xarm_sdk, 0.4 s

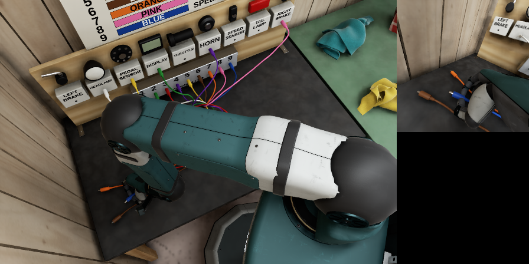R 522 55 19, 20 39 -90, 89 -46 0, 0, tips 18 35 106, 20 56 108, 7 44 65. Base. Camera 188 181 990, 21 -39 -90, -92 -39 -4
arm.set_servo_cartesian([521.8, 54.8, 19.0, 179.9, -26.0, 62.6])
arm.set_gripper_position(1)
arm.move_thumb(17.6, 34.9, 106.1)
arm.move_index(20.4, 55.8, 107.9)
arm.move_middle(6.7, 44.2, 65.0)
base.move(0.0, 0.0, 0.0)

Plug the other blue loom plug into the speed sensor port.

arm.set_servo_cartesian([521.5, 54.2, 24.3, 179.9, -25.9, 62.5])
arm.set_gripper_position(5)
arm.move_thumb(19.3, 43.3, 101.8)
arm.move_index(20.6, 46.8, 102.6)
arm.move_middle(6.7, 44.2, 63.8)
base.move(0.2, -0.1, 0.0)
